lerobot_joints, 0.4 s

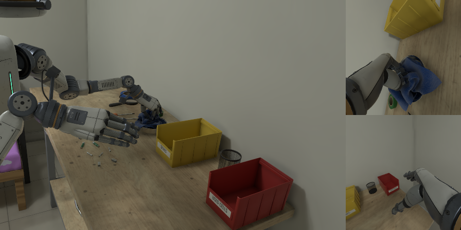R joints 36 29 -38 138 15 -78 83, 447 -1 312, 39 65 -65, 92 -21 34, 96, tips 15 -12 123, 21 106 124, 4 106 125, -13 107 122, -28 104 102. L joints -8 50 39 65 61 -54 -57, 343 641 62, 5 34 -94, -100 2 -4, 0, tips 11 -32 123, 21 -46 124, 4 -47 125, -12 -47 122, -28 -86 110. Torso joints 707. Camera 725 -637 665, -19 90 -39, 96 25 9
{"right_j1.pos": 36.3, "right_j2.pos": 28.9, "right_j3.pos": -37.6, "right_j4.pos": 138.1, "right_j5.pos": 15.0, "right_j6.pos": -78.1, "right_j7.pos": 82.6, "right_grip.pos": 100, "right_thumb_x.pos": 14.9, "right_thumb_y.pos": -12.0, "right_thumb_z.pos": 123.1, "right_index_x.pos": 21.1, "right_index_y.pos": 105.6, "right_index_z.pos": 124.2, "right_middle_x.pos": 3.9, "right_middle_y.pos": 106.3, "right_middle_z.pos": 125.3, "right_ring_x.pos": -12.6, "right_ring_y.pos": 106.7, "right_ring_z.pos": 121.6, "right_little_x.pos": -28.2, "right_little_y.pos": 104.4, "right_little_z.pos": 102.2, "left_j1.pos": -7.9, "left_j2.pos": 50.0, "left_j3.pos": 39.2, "left_j4.pos": 64.7, "left_j5.pos": 61.2, "left_j6.pos": -53.7, "left_j7.pos": -57.3, "left_grip.pos": 0, "left_thumb_x.pos": 11.3, "left_thumb_y.pos": -32.1, "left_thumb_z.pos": 123.1, "left_index_x.pos": 20.9, "left_index_y.pos": -46.1, "left_index_z.pos": 124.0, "left_middle_x.pos": 4.3, "left_middle_y.pos": -46.9, "left_middle_z.pos": 125.4, "left_ring_x.pos": -12.1, "left_ring_y.pos": -47.2, "left_ring_z.pos": 121.8, "left_little_x.pos": -27.6, "left_little_y.pos": -85.5, "left_little_z.pos": 109.7, "t1.pos": 706.8}

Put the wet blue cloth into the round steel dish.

{"right_j1.pos": 36.5, "right_j2.pos": 28.8, "right_j3.pos": -37.7, "right_j4.pos": 138.0, "right_j5.pos": 15.0, "right_j6.pos": -78.1, "right_j7.pos": 82.6, "right_grip.pos": 100, "right_thumb_x.pos": 14.9, "right_thumb_y.pos": -12.0, "right_thumb_z.pos": 123.1, "right_index_x.pos": 21.1, "right_index_y.pos": 105.6, "right_index_z.pos": 124.3, "right_middle_x.pos": 3.9, "right_middle_y.pos": 106.3, "right_middle_z.pos": 125.3, "right_ring_x.pos": -12.6, "right_ring_y.pos": 106.7, "right_ring_z.pos": 121.6, "right_little_x.pos": -28.2, "right_little_y.pos": 104.3, "right_little_z.pos": 102.2, "left_j1.pos": -8.3, "left_j2.pos": 50.1, "left_j3.pos": 39.6, "left_j4.pos": 65.0, "left_j5.pos": 61.3, "left_j6.pos": -54.3, "left_j7.pos": -56.9, "left_grip.pos": 0, "left_thumb_x.pos": 16.3, "left_thumb_y.pos": -46.1, "left_thumb_z.pos": 119.1, "left_index_x.pos": 20.9, "left_index_y.pos": -49.1, "left_index_z.pos": 124.0, "left_middle_x.pos": 3.3, "left_middle_y.pos": -54.9, "left_middle_z.pos": 125.4, "left_ring_x.pos": -13.1, "left_ring_y.pos": -59.2, "left_ring_z.pos": 123.8, "left_little_x.pos": -27.3, "left_little_y.pos": -86.2, "left_little_z.pos": 110.0, "t1.pos": 706.6}
